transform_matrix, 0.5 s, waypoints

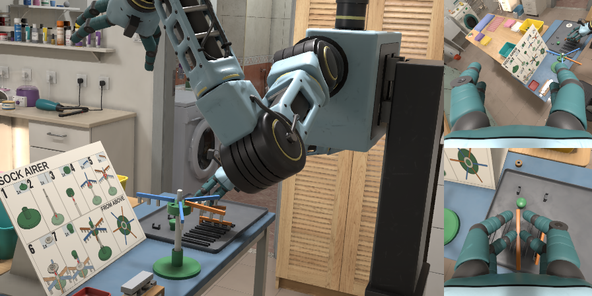R 460 -178 107, 65 19 -74, 28 -96 0, 14, tips 19 -15 131, 19 15 131, -19 9 129, -19 -9 129. L 367 380 563, 68 -47 -56, -71 -62 -33, 112, tips 19 66 131, 19 -66 131, -19 -66 131, -19 66 131. Base. Camera -215 1207 614, 40 -89 -22, -91 -42 5
right matrix: 0.709 0.284 0.645 0.460 0.212 -0.959 0.189 -0.178 0.672 0.003 -0.740 0.107; gripper: 0.014; thumb: 0.019 -0.015 0.131; index: 0.019 0.015 0.131; middle: -0.019 0.009 0.129; ring: -0.019 -0.009 0.129
left matrix: 0.195 -0.707 0.680 0.367 -0.625 -0.624 -0.469 0.380 0.756 -0.333 -0.564 0.563; gripper: 0.112; thumb: 0.019 0.066 0.131; index: 0.019 -0.066 0.131; middle: -0.019 -0.066 0.131; ring: -0.019 0.066 0.131
base: 0.000 0.000 0.000

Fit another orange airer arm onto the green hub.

right matrix: 0.095 0.992 0.083 0.446 0.738 -0.126 0.663 -0.070 0.668 -0.002 -0.744 0.216; middle: -0.019 -0.002 0.123; ring: -0.019 0.003 0.123
left matrix: 0.196 -0.707 0.679 0.368 -0.625 -0.624 -0.469 0.379 0.755 -0.332 -0.565 0.563
